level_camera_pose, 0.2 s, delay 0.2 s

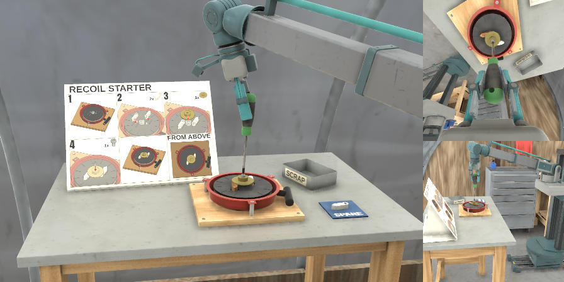R 87 237 1022, 26 97 -1, 19 -5 98, 32. Camera 1341, 0 29 96, 100 -1 0
R522559506526597499519495598032

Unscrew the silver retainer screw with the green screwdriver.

R521561507528596503501497600023
